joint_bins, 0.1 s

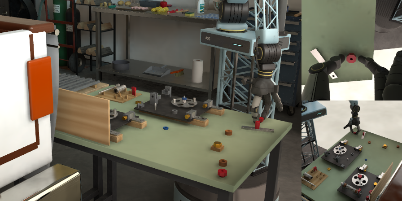R joints -54 44 5 122 -15 14 -119, 341 450 24, 0 0 -100, -98 -18 0, 38, tips 0 -32 176, 30 125 157, 0 29 178, -30 125 157. Torso joints 571. Base. Camera 1804 1549 674, -59 -75 -32, -79 61 2

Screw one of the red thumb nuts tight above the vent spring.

128 128 128 128 128 128 128 58 128 130 128 128 128 128 128 126 128 128 128 128 128 128 128 128
